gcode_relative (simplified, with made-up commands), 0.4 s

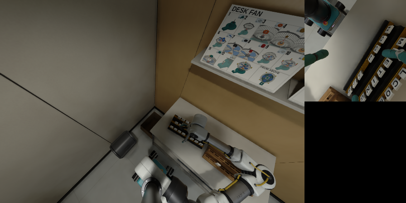R 407 -7 250, 0 0 -100, 99 15 0, 120, tips 0 -66 200, 58 33 200, -57 33 200. Base. Camera 35 42 1127, 41 37 -83, 67 -74 0

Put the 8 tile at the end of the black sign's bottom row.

M2
